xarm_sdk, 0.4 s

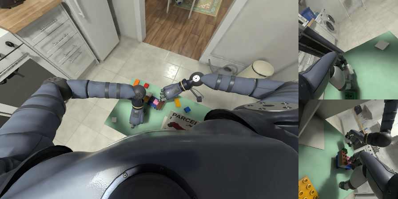R 338 -164 63, 24 29 -93, -32 93 21, 52, tips 15 1 124, 15 93 126, 6 44 74, -10 40 66, -21 39 60. L 245 42 27, 3 -2 -100, 92 -40 3, 16, tips 17 -24 107, 17 -66 108, 6 -45 65, -10 -41 58, -22 -41 53. Base. Head -13 67. Camera 106 -13 655, 38 -8 -92, -22 -98 0
right.set_servo_cartesian([337.9, -163.9, 63.0, 167.3, 18.4, -165.2])
right.set_gripper_position(458)
right.move_thumb(15.3, 1.4, 124.2)
right.move_index(14.7, 92.6, 125.5)
right.move_middle(6.1, 43.7, 74.5)
right.move_ring(-9.9, 39.9, 66.2)
right.move_little(-21.3, 39.3, 59.9)
left.set_servo_cartesian([244.7, 41.9, 26.9, 178.0, 0.5, 66.5])
left.set_gripper_position(143)
left.move_thumb(17.0, -24.2, 107.4)
left.move_index(17.3, -66.2, 107.7)
left.move_middle(6.2, -44.6, 64.8)
left.move_ring(-9.6, -41.1, 58.5)
left.move_little(-21.5, -41.0, 52.6)
base.move(0.0, 0.0, 0.0)
head.move(-12.5, 67.3)

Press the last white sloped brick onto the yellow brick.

right.set_servo_cartesian([337.9, -165.1, 59.7, 168.0, 18.2, -165.0])
right.set_gripper_position(442)
right.move_thumb(15.2, 1.0, 124.3)
right.move_index(16.4, 88.5, 126.4)
right.move_middle(6.9, 43.7, 74.6)
right.move_ring(-10.0, 40.0, 65.4)
right.move_little(-21.1, 38.8, 59.7)
left.set_servo_cartesian([268.1, 23.5, 57.5, 172.6, 5.2, 80.4])
left.set_gripper_position(8)
left.move_thumb(16.8, -32.2, 103.3)
left.move_index(19.0, -55.6, 103.7)
left.move_middle(6.2, -44.7, 63.2)
left.move_ring(-9.6, -42.0, 56.9)
left.move_little(-21.4, -41.6, 51.4)
